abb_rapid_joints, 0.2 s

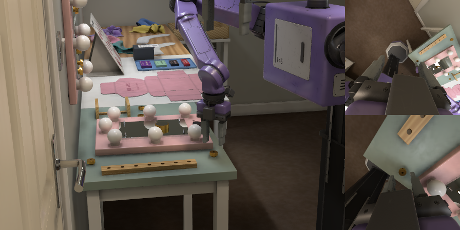R joints 113 32 46 132 -78 -64 69, 322 -113 57, 0 0 -100, 67 -74 0, 43. L joints 154 40 59 99 94 123 -146, 420 180 454, 0 0 -100, 46 -89 0, 94. Torso joints 766. Base. Camera 968 1364 662, -31 -90 -31, -94 33 -2
T_ROB_R: MoveAbsJ [113.0,32.5,46.0,132.4,-78.4,-63.7,69.1], vmax, fine, tool0;
T_ROB_R: g_MoveTo 42.9;
T_ROB_L: MoveAbsJ [153.8,40.1,58.6,98.7,94.3,122.6,-146.0], vmax, fine, tool0;
T_ROB_L: g_MoveTo 94.0;
Set_torso [766.1];
Set_base [0.0,0.0,0.0];

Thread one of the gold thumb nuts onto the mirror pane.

T_ROB_R: MoveAbsJ [108.1,30.5,44.3,129.6,-84.7,-61.4,70.8], vmax, fine, tool0;
T_ROB_L: MoveAbsJ [154.0,40.0,58.6,98.5,94.3,122.9,-146.2], vmax, fine, tool0;
Set_torso [764.8];
